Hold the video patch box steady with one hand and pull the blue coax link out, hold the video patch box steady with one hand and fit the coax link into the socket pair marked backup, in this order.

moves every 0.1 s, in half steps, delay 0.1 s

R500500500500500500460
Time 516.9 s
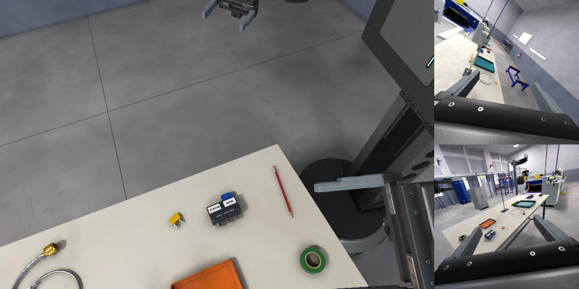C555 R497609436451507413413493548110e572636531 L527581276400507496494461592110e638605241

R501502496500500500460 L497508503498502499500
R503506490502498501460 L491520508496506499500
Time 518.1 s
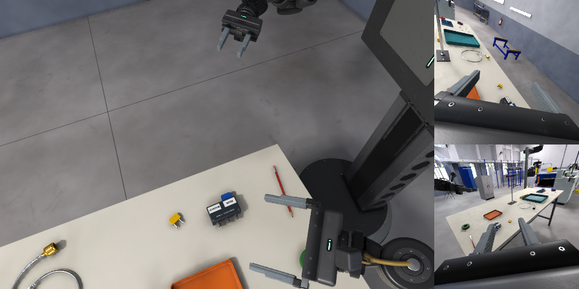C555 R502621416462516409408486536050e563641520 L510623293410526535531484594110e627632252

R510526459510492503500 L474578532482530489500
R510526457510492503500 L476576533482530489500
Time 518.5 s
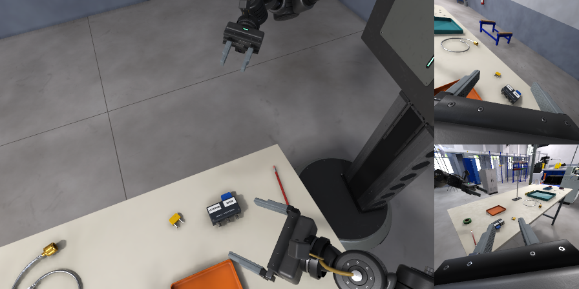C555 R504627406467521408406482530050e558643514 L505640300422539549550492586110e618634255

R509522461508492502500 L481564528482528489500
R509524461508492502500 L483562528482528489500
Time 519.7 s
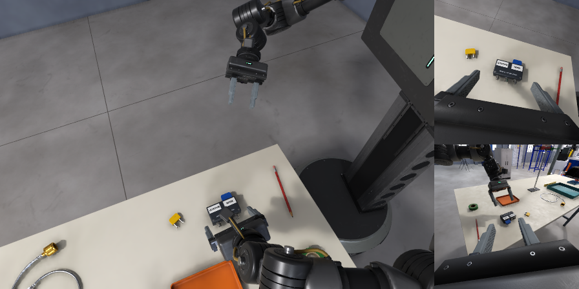C555 R509640383482536408404474509050e547645495 L497673315473573562592500540110e578619267

R504510485504496501500 L498512508e492496506
hold
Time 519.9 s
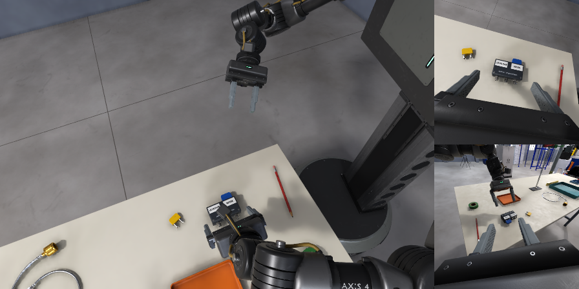C555 R509642381483538409404473507050e546645492 L497674316475574562592500538110e575618269

hold
hold
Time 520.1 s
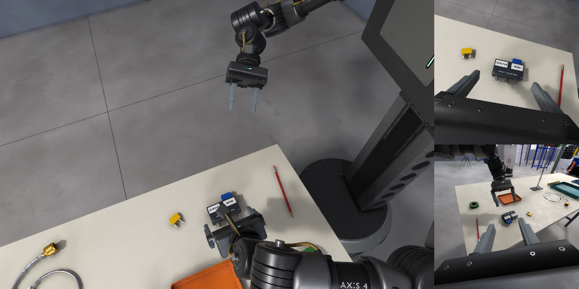C555 R509642380484538409404473506050e545645492 L496675316474574562592500538110e575617269

hold
R500500500
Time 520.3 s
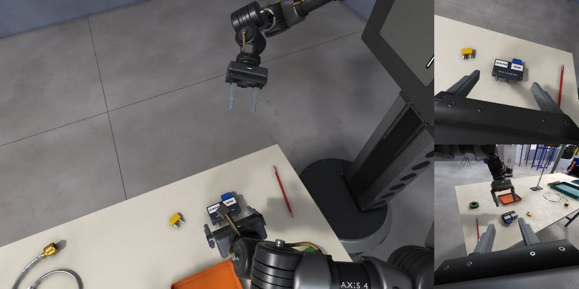C555 R509642381484538409404473506050e545645492 L497675316474574562592500538110e575618269

L499502502
L500510508
L499522516e499502504
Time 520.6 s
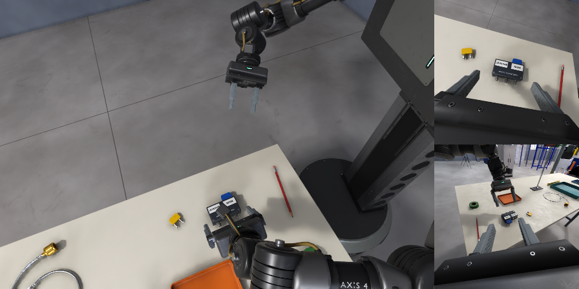C555 R509642381484538409404473506050e545645492 L496675316474574562592500538110e575618269

L495534526e495508511
L492540533
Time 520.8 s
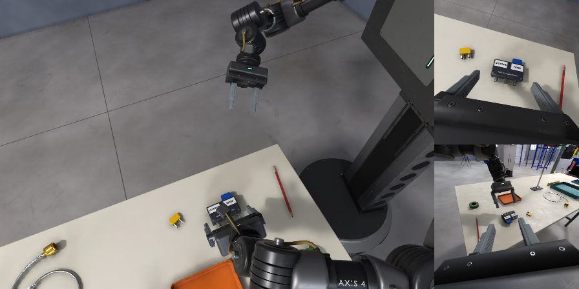C555 R509642381484538409404473506050e545645492 L496676317474574562592500538110e575618270

L491546537
L490544535
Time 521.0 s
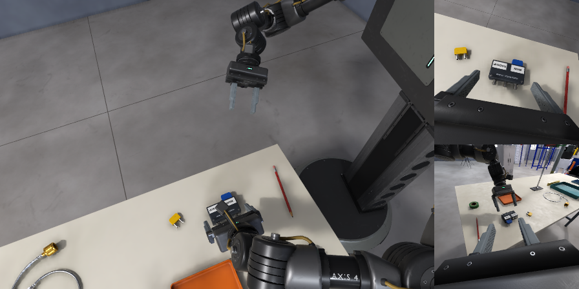C555 R509642381484538409404473506050e545645492 L495681321474574562592500538110e573620272

L489538532
L490532528
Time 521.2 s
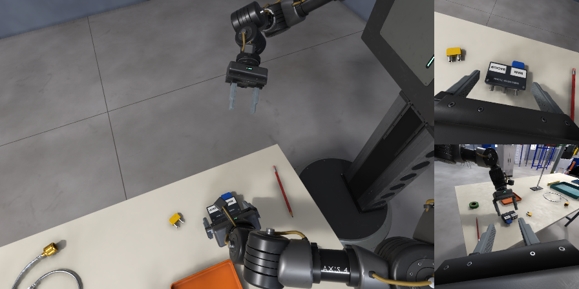C555 R509642381484538409404473506050e545645492 L494686325475574562592500538110e572622275

L492522519
L497514512
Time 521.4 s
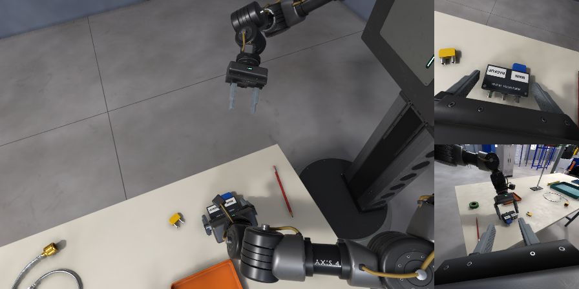C555 R509642381484538409404473506050e545645492 L493690328474574562592500538110e570624278

hold
hold
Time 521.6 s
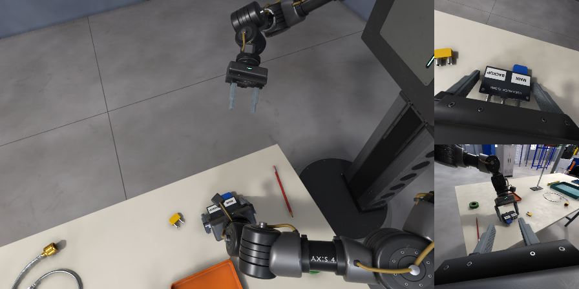C555 R509642381484538409404473506050e545645492 L493691329475574562592500538110e570625279

L500500500500500500460
L500500500500500500460
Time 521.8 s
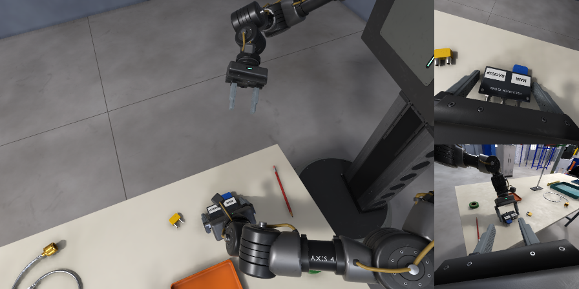C555 R509642381484538409404473506050e545645492 L493692330474574562592500538110e570625279

L500500500500500500460
L500498500500500500460
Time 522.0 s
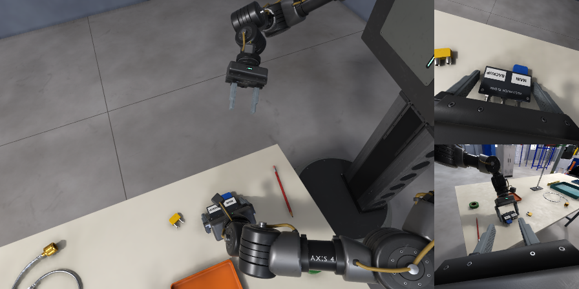C555 R509642381484538409404473506050e545645492 L493692330475574562592500538109e569625279

L500500500500500500460
L500500500500500500490
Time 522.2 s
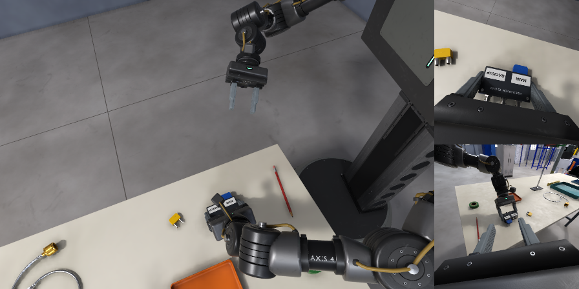C555 R509642381484538409404473506050e545645492 L493692330475574562592500538090e570625279

L500500500500500500490
L500500500500500500490
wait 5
R502506494502498501500 L500486500499500502500
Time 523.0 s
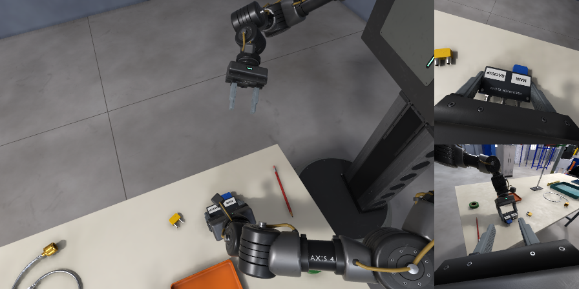C555 R509642381484538409404473506050e545645492 L492692330475574562592500538090e569625279

R504512485506496500500 L502470501499502504500
R509524469510490501500 L507444504501504511500
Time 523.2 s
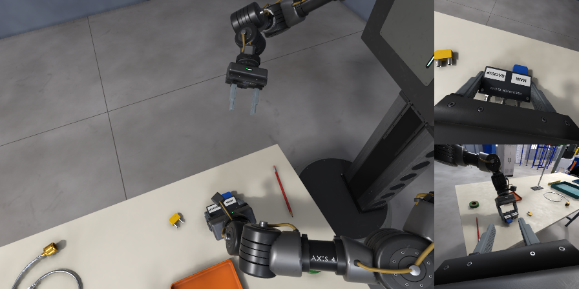C555 R509643380484538409404473505050e545645491 L493691330474574562592500538090e570625279

R511536455514486502500 L514424510504508516500
R513542450516484503500 L525416514505510520500
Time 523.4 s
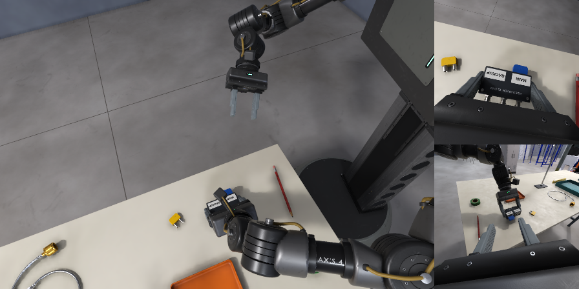C555 R510646376488543410404473500050e543644488 L493683330472573562593505537090e572624276

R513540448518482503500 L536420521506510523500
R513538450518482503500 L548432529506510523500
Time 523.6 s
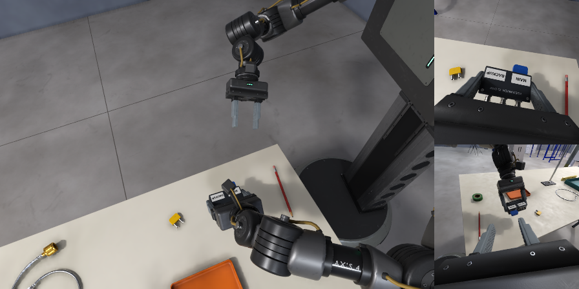C555 R511651370493548412404472492050e541643483 L496674332468570564594512533090e576622271

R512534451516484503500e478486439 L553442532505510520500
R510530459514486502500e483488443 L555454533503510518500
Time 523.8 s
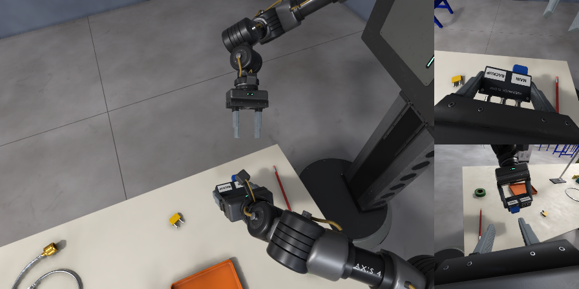C555 R513655365499553415405472484050e538641476 L502668335465566567593519530090e581623266

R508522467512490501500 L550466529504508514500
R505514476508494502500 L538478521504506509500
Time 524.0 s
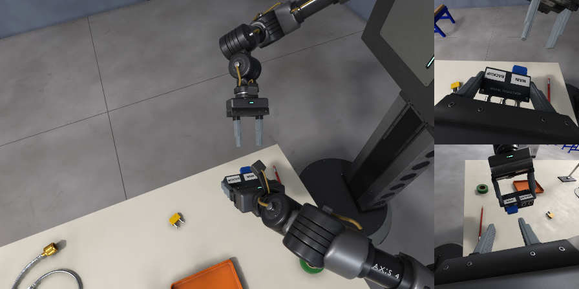C555 R514658361502557418407472478050e536640470 L507663339463563568593525527090e586623263

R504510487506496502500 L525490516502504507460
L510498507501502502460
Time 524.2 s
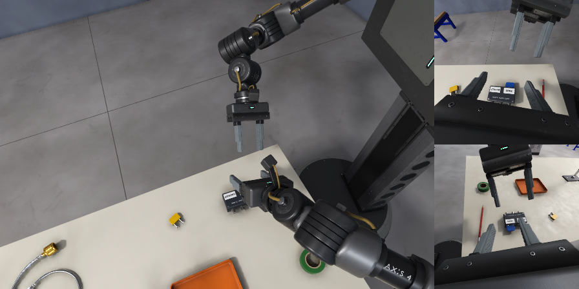C555 R514659358504559420407472475050e535638466 L511661340462561569593527526080e589624261

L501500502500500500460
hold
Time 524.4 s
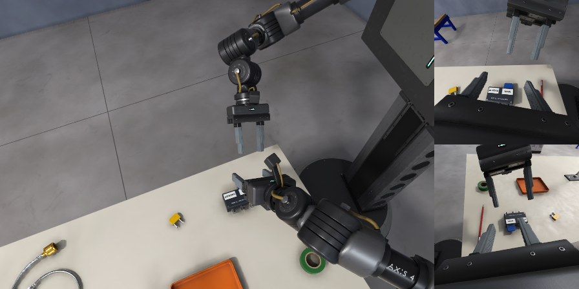C555 R514660358504560420407472474050e534638465 L512661341462561570593528526071e590624260

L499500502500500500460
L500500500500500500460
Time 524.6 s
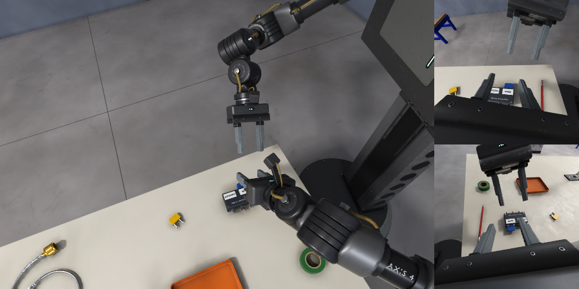C555 R514660358504560420407472474050e534638465 L512661341462561570592528526042e590624260

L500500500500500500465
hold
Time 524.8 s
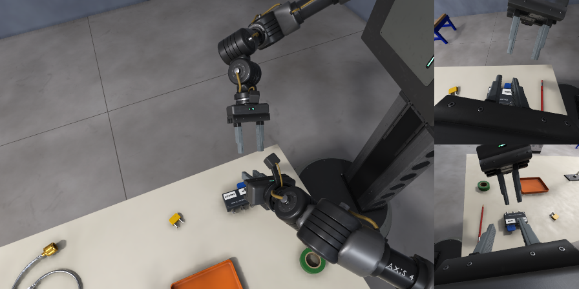C555 R514660358504560420407472474050e534638465 L512661341462561570592528526021e590624261

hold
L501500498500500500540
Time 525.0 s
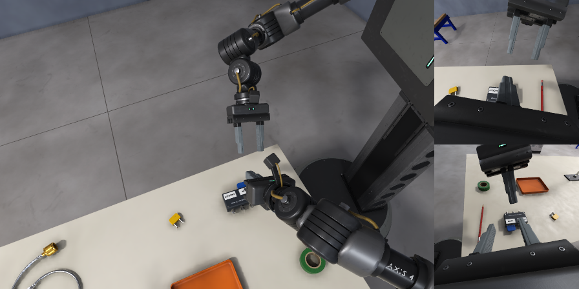C555 R514660358504560420407472474050e534638465 L512661341462561570592528526000e590624261

L497510489498498493540
L490524478498498487540
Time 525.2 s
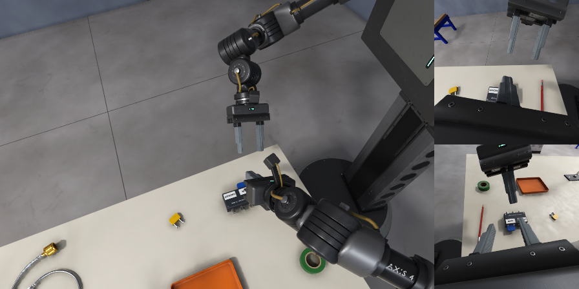C555 R514660358504560420407472474050e534638465 L512661341462561570592528526000e590624260

L484538470496496478540
L482548463493494473540
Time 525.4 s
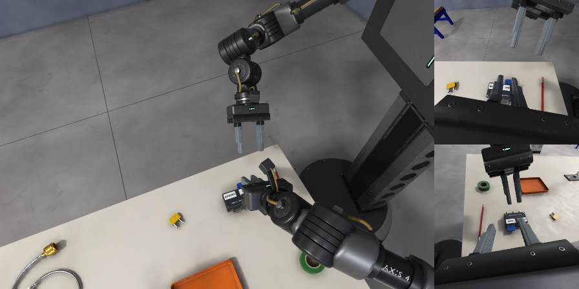C555 R514660358504560420407472474050e534638466 L510664338466564569594522527023e589623261

L485552464494494471540
L488548471494494471540
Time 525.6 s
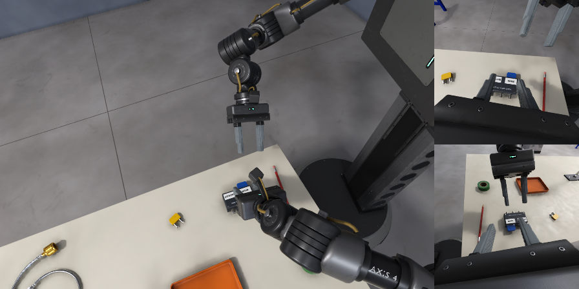C555 R514660358504560420407472474050e534638466 L508670334471569566595513528052e585622263

L494536479494496477540
L497522489497498489536
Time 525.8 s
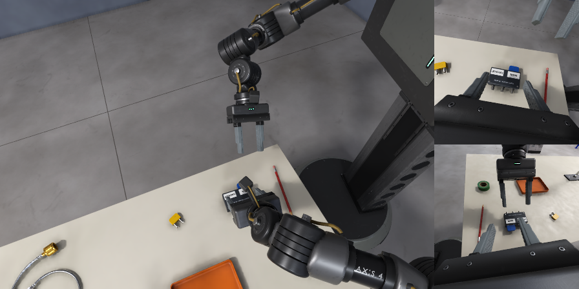C555 R514660358504560420407472474050e534638466 L507675331477573565595503530081e582622265

L499510496497500495500
L501502498499500498500
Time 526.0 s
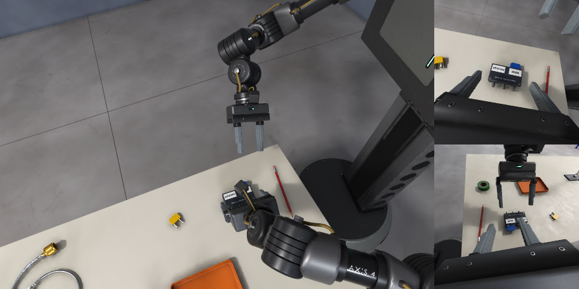C555 R514660358504560420407472474050e534638465 L507677330479574564595500531109e580621267

L500498500
hold
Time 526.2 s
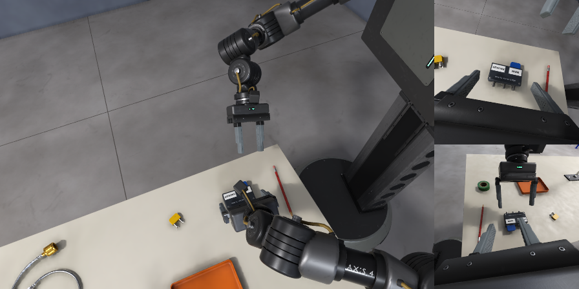C555 R514660358504560420407472474050e534638465 L507677330480574564595500530110e579621267

L500502500
L499514502
L498528508
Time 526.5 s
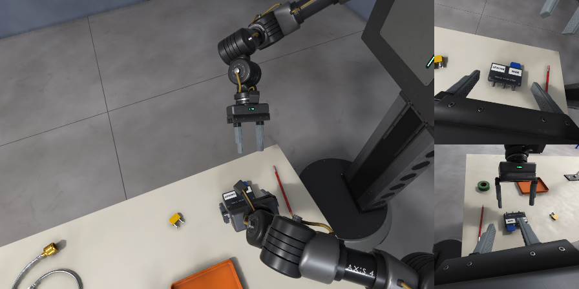C555 R514660358504560420407472474050e534638466 L507677330480574564595500531110e579621267

L495540517
L492548529
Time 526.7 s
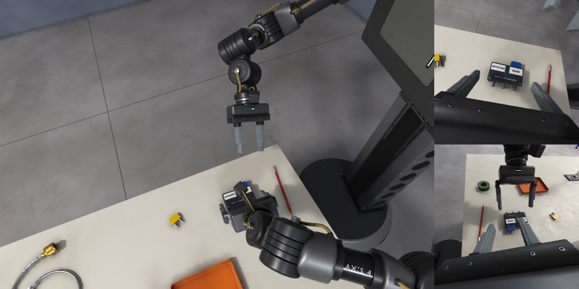C555 R514660358504560420407472474050e534638466 L507680331480574564595500530110e579622268

L490546533
L491538531
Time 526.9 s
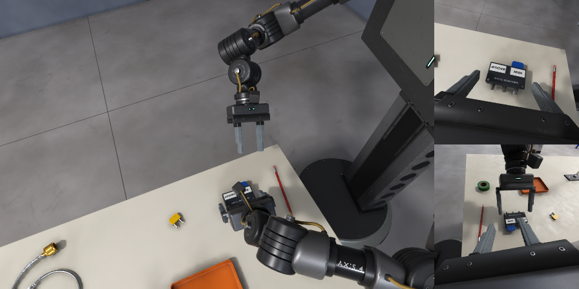C555 R514660358504560420407472474050e534638466 L506685334480574564595500530110e577625271

L493526523
L498516514
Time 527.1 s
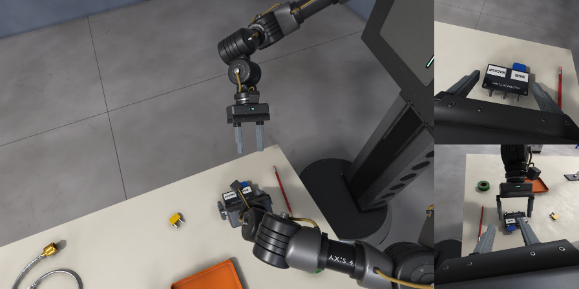C555 R514660358504560420407472474050e534638466 L505689337480574564595500530110e576627273

L499506504
hold
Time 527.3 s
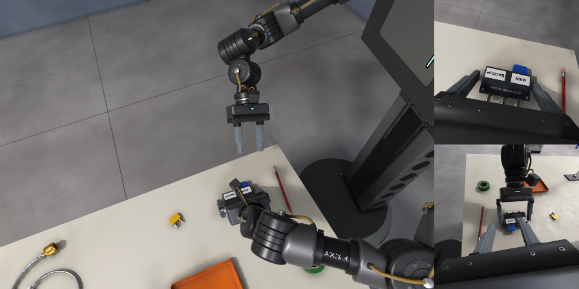C555 R514660358504560420407472474050e534638465 L504691339480574564595500530110e575628275

L500500500
L499500502500500500460
L500500500500500500460
